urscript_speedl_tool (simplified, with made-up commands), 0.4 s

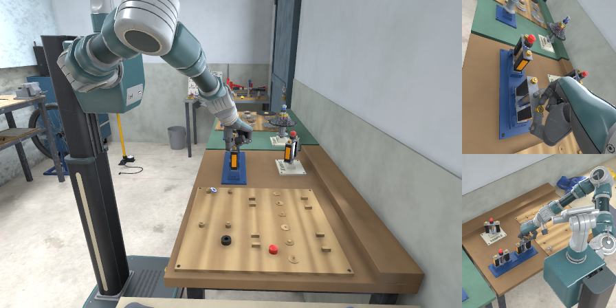R 16 336 845, 0 100 0, 58 0 81, 6, tips 17 32 106, 18 63 108, 6 43 74, -10 40 66, -22 39 60. Base. Camera 440, 0 38 92, 100 -1 0

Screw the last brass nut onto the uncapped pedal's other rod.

speedl(in_tool([0.000, -0.005, 0.002, 0.01, 0.01, 0.99]), a=5)
rq_move(248)
set_thumb([0.001, 0.001, -0.002])
set_index([-0.001, -0.005, 0.001])
set_middle([0.000, 0.000, 0.000])
set_ring([0.000, 0.000, 0.000])
set_little([0.000, 0.000, 0.000])
set_base([0.000, 0.000, 0.000])
